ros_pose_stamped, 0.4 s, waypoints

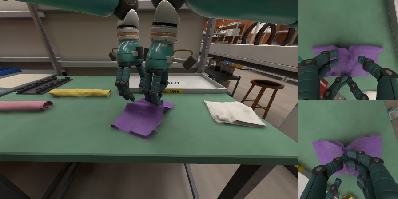R 473 -20 57, 1 7 -100, -84 54 3, 0, tips 0 -8 144, 12 6 145, -12 4 146. L 516 44 59, -13 -8 -99, 84 -54 -6, 43, tips 0 30 145, 12 -29 147, -12 -29 147. Base. Head 0 29. Camera 199 0 206, 88 0 -48, 0 -100 0
right_pose: {position: {x: 0.4732, y: -0.0203, z: 0.0570}, orientation: {x: -0.480, y: 0.877, z: 0.028, w: 0.024}}
right_gripper: {position: 0.0000}
right_thumb: {thumb_x: 0.0000, thumb_y: -0.0075, thumb_z: 0.1444}
right_index: {index_x: 0.0115, index_y: 0.0057, index_z: 0.1447}
right_middle: {middle_x: -0.0115, middle_y: 0.0035, middle_z: 0.1457}
left_pose: {position: {x: 0.5163, y: 0.0439, z: 0.0586}, orientation: {x: 0.875, y: 0.478, z: -0.074, w: 0.004}}
left_gripper: {position: 0.0425}
left_thumb: {thumb_x: 0.0000, thumb_y: 0.0304, thumb_z: 0.1453}
left_index: {index_x: 0.0115, index_y: -0.0292, index_z: 0.1472}
left_middle: {middle_x: -0.0115, middle_y: -0.0292, middle_z: 0.1472}
base: {forward: 0.0000, left: 0.0000, turn_left: 0.000}
head: {pan: -0.001, tilt: 0.499}

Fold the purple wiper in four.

right_pose: {position: {x: 0.4731, y: -0.0202, z: 0.0560}, orientation: {x: -0.479, y: 0.877, z: 0.032, w: 0.026}}
right_thumb: {thumb_x: 0.0000, thumb_y: 0.0026, thumb_z: 0.1394}
right_index: {index_x: 0.0115, index_y: 0.0009, index_z: 0.1426}
right_middle: {middle_x: -0.0115, middle_y: -0.0052, middle_z: 0.1417}
left_pose: {position: {x: 0.5161, y: 0.0386, z: 0.0576}, orientation: {x: 0.874, y: 0.476, z: -0.090, w: 0.015}}
left_gripper: {position: 0.0403}
left_thumb: {thumb_x: 0.0000, thumb_y: 0.0296, thumb_z: 0.1454}
left_index: {index_x: 0.0115, index_y: -0.0281, index_z: 0.1471}
left_middle: {middle_x: -0.0115, middle_y: -0.0282, middle_z: 0.1462}
base: {forward: 0.0002, left: -0.0001, turn_left: 0.000}
head: {pan: 0.000, tilt: 0.496}
